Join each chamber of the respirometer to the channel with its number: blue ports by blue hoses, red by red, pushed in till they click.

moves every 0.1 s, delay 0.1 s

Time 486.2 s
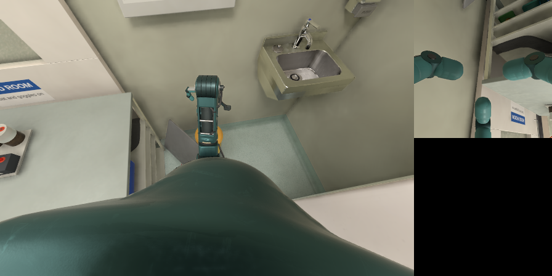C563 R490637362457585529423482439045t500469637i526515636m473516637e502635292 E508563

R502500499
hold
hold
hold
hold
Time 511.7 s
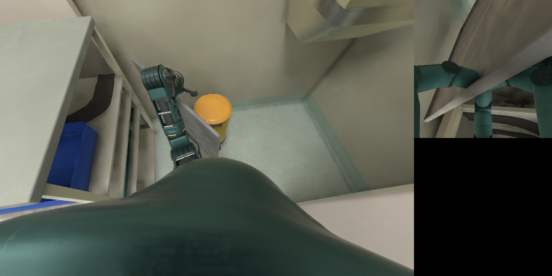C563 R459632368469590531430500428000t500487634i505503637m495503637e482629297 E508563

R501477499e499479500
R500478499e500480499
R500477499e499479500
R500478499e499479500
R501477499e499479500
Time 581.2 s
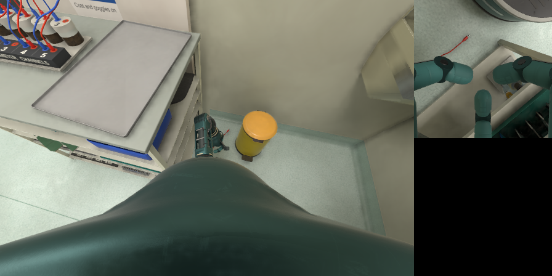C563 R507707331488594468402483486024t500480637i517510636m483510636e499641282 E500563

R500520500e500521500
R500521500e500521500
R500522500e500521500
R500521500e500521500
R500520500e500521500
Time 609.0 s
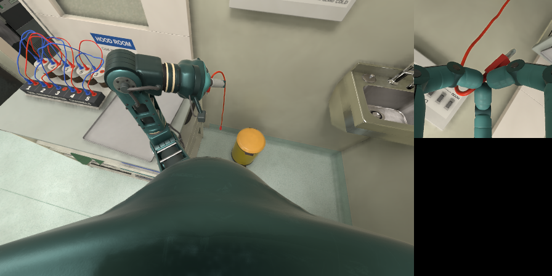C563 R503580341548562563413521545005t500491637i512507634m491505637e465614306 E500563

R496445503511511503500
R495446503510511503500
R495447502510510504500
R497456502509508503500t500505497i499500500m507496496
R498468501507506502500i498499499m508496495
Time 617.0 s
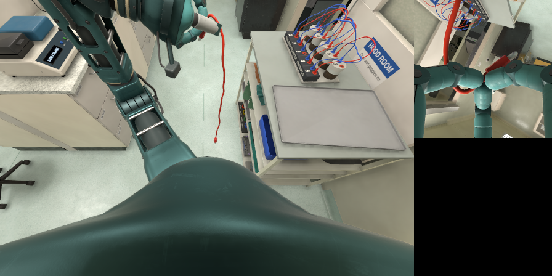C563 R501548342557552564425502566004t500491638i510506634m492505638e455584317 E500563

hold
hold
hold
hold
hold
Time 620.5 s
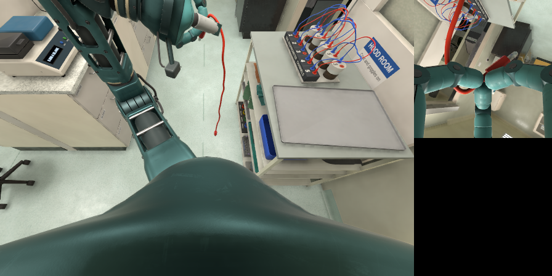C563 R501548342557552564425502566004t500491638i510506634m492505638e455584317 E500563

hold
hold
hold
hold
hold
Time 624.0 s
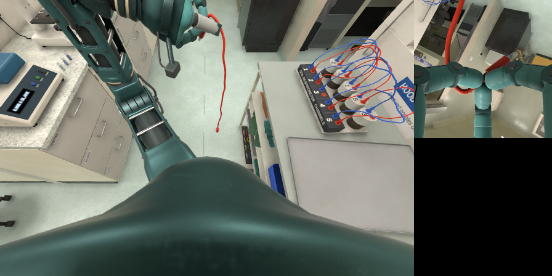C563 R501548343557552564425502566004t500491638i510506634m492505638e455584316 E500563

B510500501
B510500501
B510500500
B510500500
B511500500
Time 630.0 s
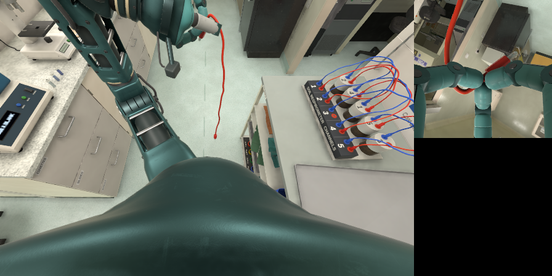C563 R501548342557552564425502566004t500491638i510506634m492505638e455584316 E500563

B502500500
B502500500
hold
B501500500
hold
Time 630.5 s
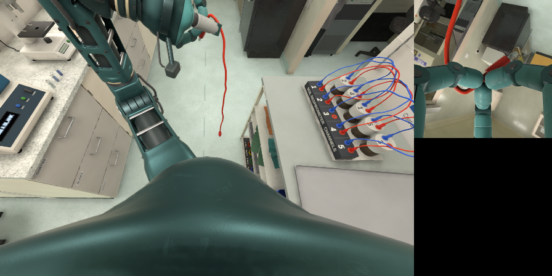C563 R501548342557552564425502566004t500491638i510506634m492505638e455584317 E500563

hold
B502500500
B509500500
B519500500
B529500500
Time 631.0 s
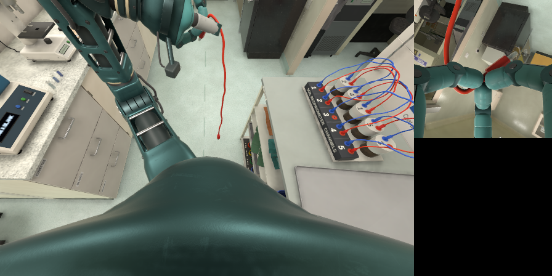C563 R501547343557552564425502566004t500491638i510506634m492505638e455584318 E500563

B538500500
B546500501
B554500501
B560500501
B564500500
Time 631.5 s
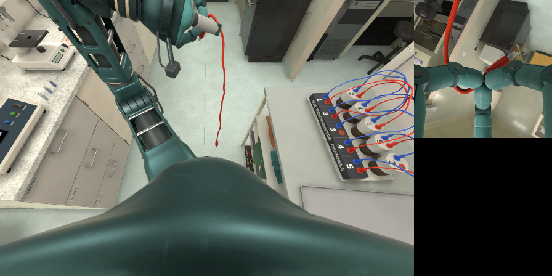C563 R501548343557552564425502566004t500491638i510506634m492505638e455584317 E500563

B567500501
B568500501
B568500501
B566500500
B563500500
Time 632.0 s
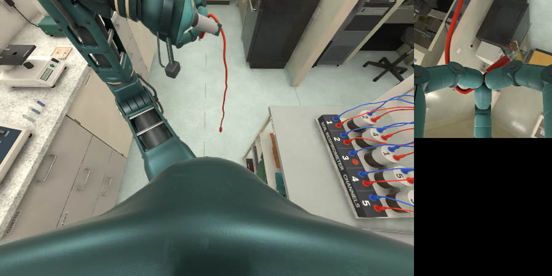C563 R501548342557552564425502566004t500491638i510506634m492505638e455584313 E500563

B558500500
B551500501
B544500501
B535500500
B526500500
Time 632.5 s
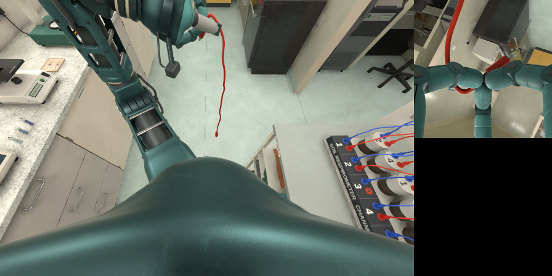C563 R501548342557552563425503566004t500491638i510506634m492505638e455584314 E500563

B516500500
hold
B501500496
B500500490
B501500482
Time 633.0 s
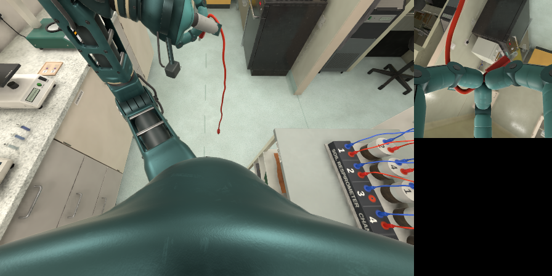C563 R501548343557552564425502566004t500491638i510506634m492505638e455584317 E500563

B501500475
B502500469
B502500463
R501500499 B503500457
B503500452
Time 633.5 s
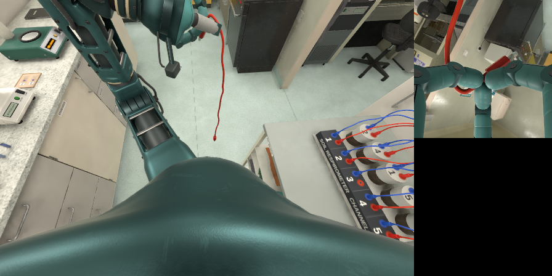C563 R501548342557552564425502566004t500491638i510506634m492505638e454584315 E500563

B503500446
R501500501 B503500441
B504500436
B505500432
B505500428
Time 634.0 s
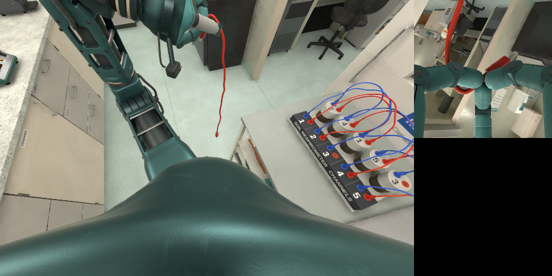C563 R501548343557552564425502566004t500491638i510506634m492505638e455584317 E500563

R501500500 B504500425
B504500421
B505500419
B506500417
B505500416
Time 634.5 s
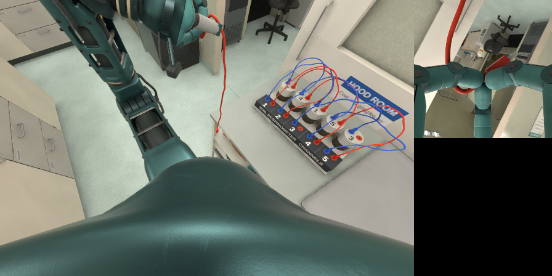C563 R501548343557552564425502566004t500491638i510506634m492505638e455584317 E500563

B505500415
B505500414
R501499499 B506500414
B505500415
B505500417
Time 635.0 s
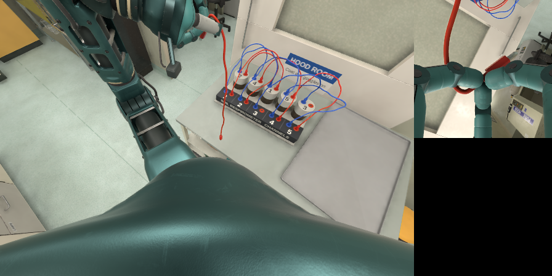C563 R501548343557552564425502566004t500491638i510506634m492505638e453584315 E500563

B505500419
B505500421
B505500423
B505500427
B505500431
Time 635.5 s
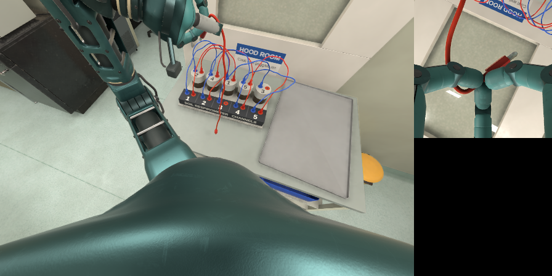C563 R501548343557552564425502566004t500491638i510506634m492505638e455584317 E500563

B504500436
R499500499 B504500441
B503500446
B503500452
B503500458
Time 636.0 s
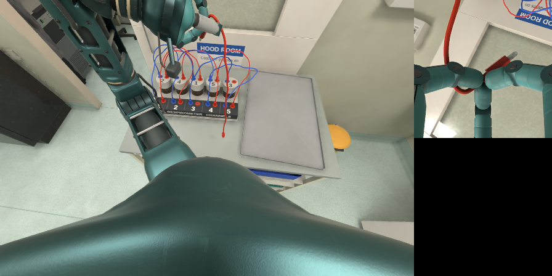C563 R501548342557552564425502566004t500491638i510506634m492505638e453584316 E500563

B503500464
B502500470
R499500500 B501500476
B501500483
R499499499 B501500490
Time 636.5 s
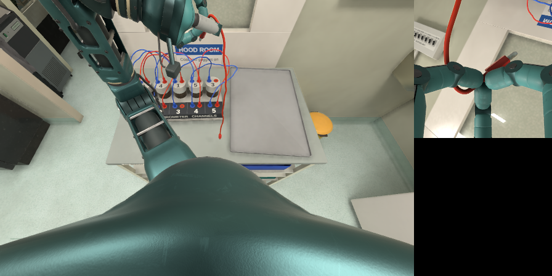C563 R501548343557552564425502566004t500491638i510506634m492505638e455584317 E500563

hold
hold
hold
hold
hold
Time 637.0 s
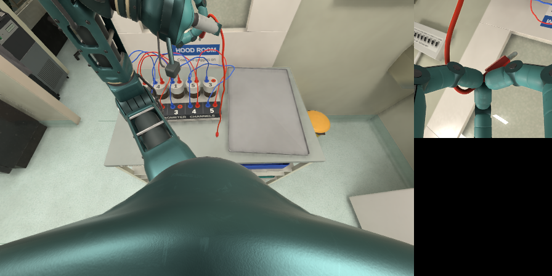C563 R501548343557552564425502566004t500491638i510506634m492505638e455584317 E500563

hold
hold
hold
hold
hold
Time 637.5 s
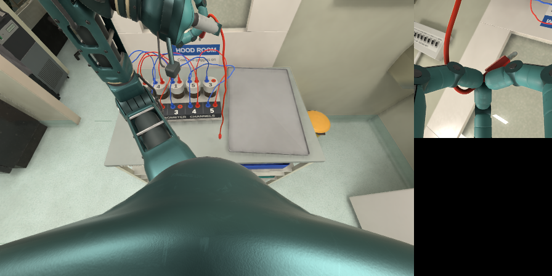C563 R501548343557552564425502566004t500491638i510506634m492505638e455584317 E500563

hold
hold
hold
hold
hold
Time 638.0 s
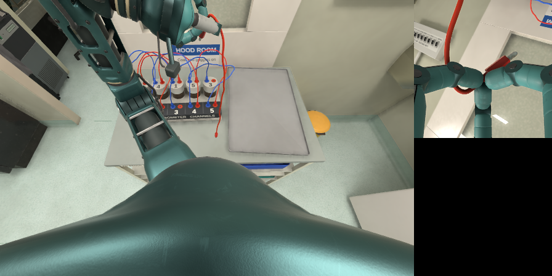C563 R501548343557552564425502566004t500491638i510506634m492505638e455584317 E500563

hold
hold
hold
hold
hold
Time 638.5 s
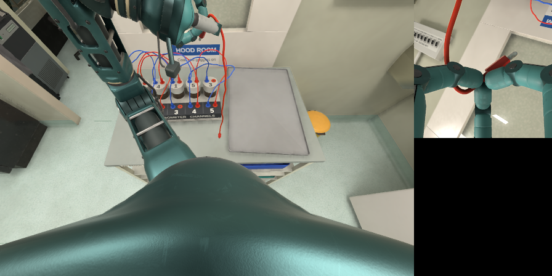C563 R501548343557552564425502566004t500491638i510506634m492505638e455584317 E500563

hold
hold
hold
hold
hold
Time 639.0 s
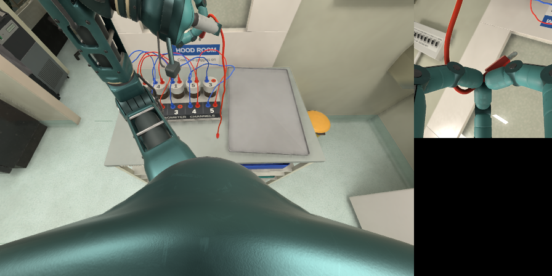C563 R501548343557552564425502566004t500491638i510506634m492505638e455584317 E500563

hold
hold
hold
hold
hold
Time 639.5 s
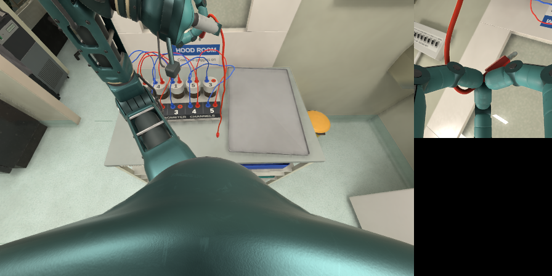C563 R501548343557552564425502566004t500491638i510506634m492505638e455584317 E500563

hold
hold
hold
hold
hold
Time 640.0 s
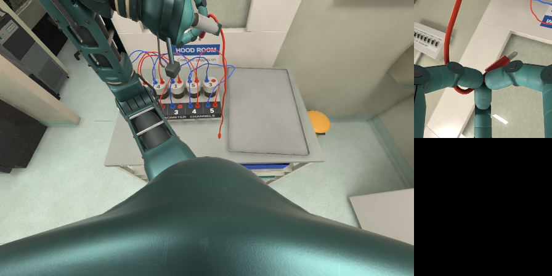C563 R501548343557552564425502566004t500491638i510506634m492505638e455584317 E500563

hold
hold
hold
hold
hold
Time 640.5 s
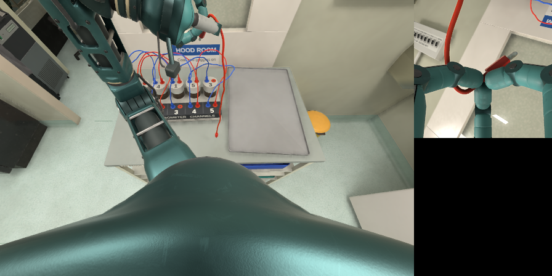C563 R501548343557552564425502566004t500491638i510506634m492505638e455584317 E500563

hold
hold
hold
hold
hold
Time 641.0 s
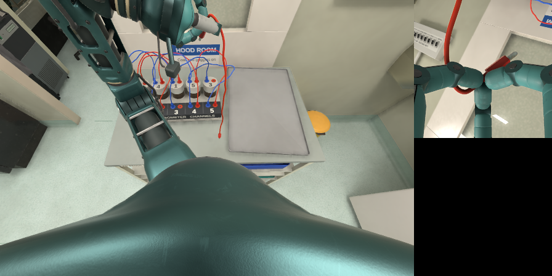C563 R501548343557552564425502566004t500491638i510506634m492505638e455584317 E500563

hold
hold
hold
hold
hold
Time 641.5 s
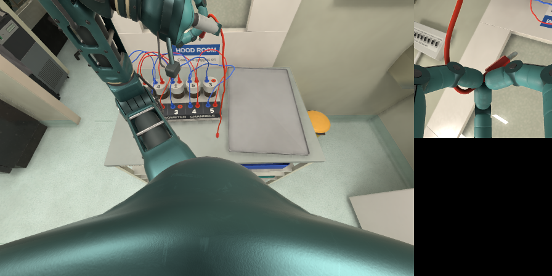C563 R501548343557552564425502566004t500491638i510506634m492505638e455584317 E500563

hold
hold
R494504498499496499500
R487508496498491498500
R481511494498487498500
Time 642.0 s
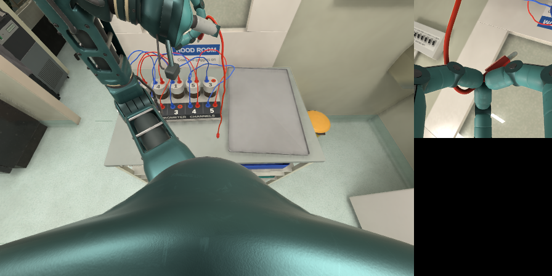C563 R498549342554552566421504561004t500491638i510506634m492505638e453586314 E500563

R478513493498486498500
R478514493498486497500
R480515493498487497500
R483521492498490498500
R484528489498494499500
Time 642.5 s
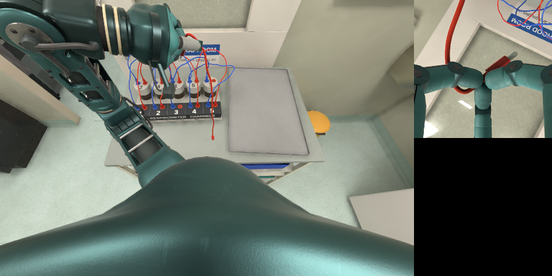C563 R487558338539553576409510540004t500491638i510506634m492505638e446595304 E500563

R484538485499497500500
R484546483500499500500
R486550490500499497500
R488551501499499494500
R491551513499497492500
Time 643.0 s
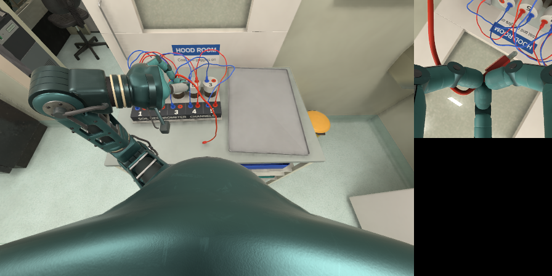C563 R479580333538552577408513536004t500491638i510506634m492505638e448615290 E500563

R492550523498496490500
R493549527498496490500
R493548528498497491500
R493546530498498493500
R493544533498499494500
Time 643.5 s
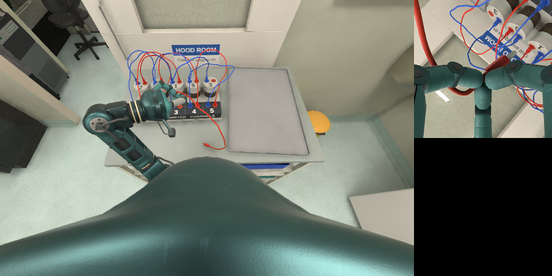C563 R475606346542547578410531531004t500491638i510506634m492505638e465634278 E500563

R493541536497500495500
R493539539497500495500
R492538541498499495500
R490538540498498496500
R488538537498498496500
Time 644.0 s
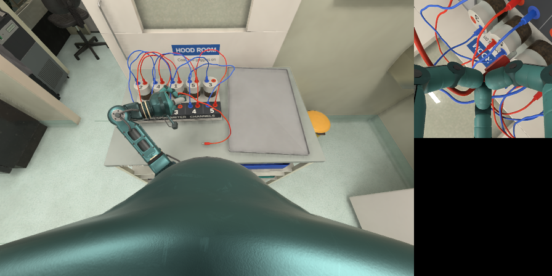C563 R471631368547545576414542529004t500491638i510506634m492505638e470634282 E500563

R486538533498498496500
R486533525498497497500
R489524518
R494512510499498500500
R498503503499499500500
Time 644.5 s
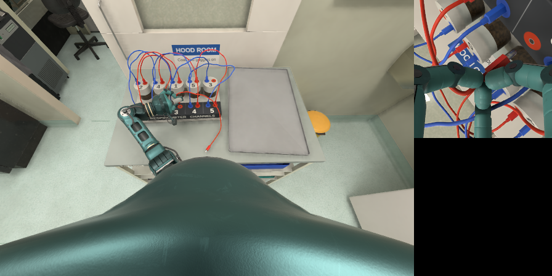C563 R466647379548545576415547525004t500491638i510506634m492505638e466629289 E500563

hold
hold
hold
hold
hold
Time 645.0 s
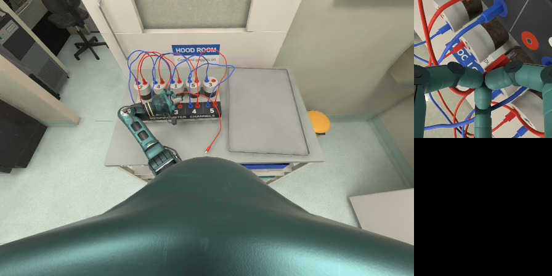C563 R465647379547545576415547524004t500491638i510506634m492505638e465628289 E500563

hold
hold
hold
R500504501501501501500
R501509503501501502500
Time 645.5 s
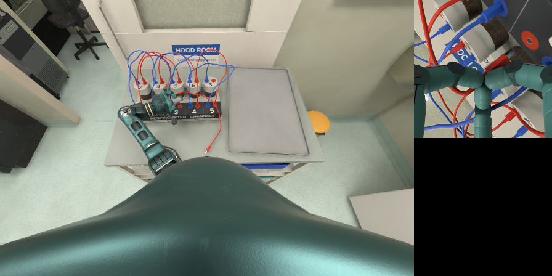C563 R465647380547545576415547525004t500491638i510506634m492505638e465628289 E500563

R501510504501501502500
R501510503501501502500
R500508502500501502500
R500506501
R500505500
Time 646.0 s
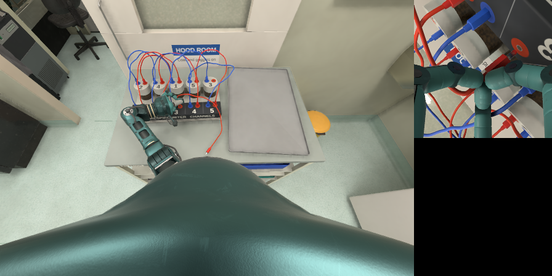C563 R466652381547546576414543527004t500491638i510506634m492505638e465627291 E500563

R500506500
R500506500
R500505500
R500506499499500500500
R500508499497500501500
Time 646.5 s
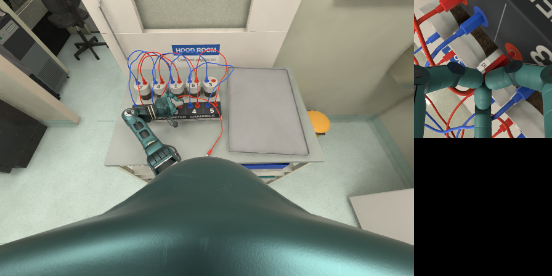C563 R466654381547546576414543527004t500491638i510506634m492505638e464626292 E500563

R501509500493500504500
R501510501490500505500
R501510501489499506500
R501512500488499506500
R502514500489500506500
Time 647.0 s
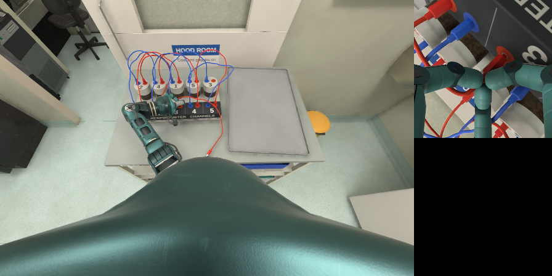C563 R465656382542559569410538522004t500491637i510506634m491505637e465626293 E500563

R501515500490500505500
R501517500491500503500
R502518501493500502500
R502519500i499499499m509495495
R501519500t500507497m510494495
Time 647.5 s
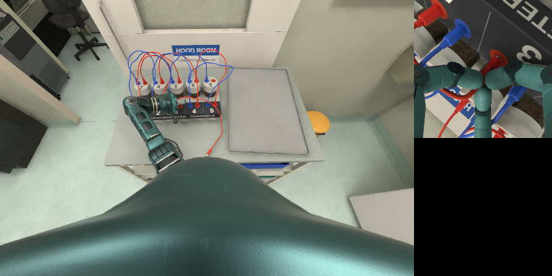C563 R465658382537569562408534518005t500491637i510506634m490506637e466625296 E500563

Ri498499498m511494494
R500513499t500508496i498499499m512493494
R500510499t500509495i498499498m512493493
R500506499i497499499m513492493
R500505499t500510494i497499499m514492492
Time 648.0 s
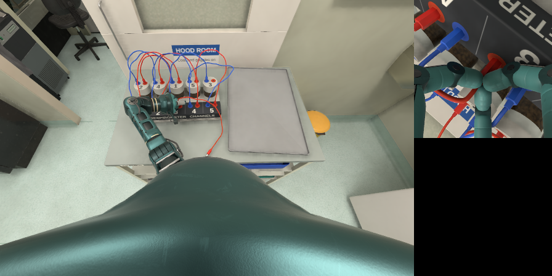C563 R465658381537569562408534518004t500491637i508505632m490506637e466625296 E500563

hold
Rt500510493i497499498m514492490
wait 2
R500503500499500500500t500505495i501500500m509495493
R499500500500500500500t500496498i506504503m499500497
R499500500t500489499i510506504m493504499
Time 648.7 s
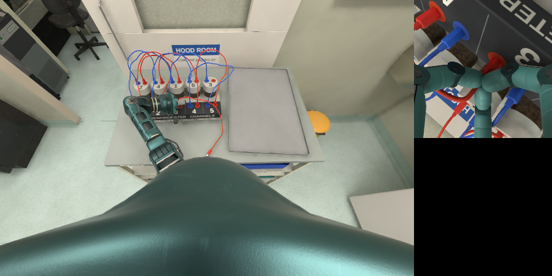C563 R465658381537570562408534518003t500491637i508504632m491505637e466625295 E500563

R498498498t500489500m491505499
R496489493t500492500m491505500
R493480488m493504501
R490471483500499500500m495503501
R488464479501498499500
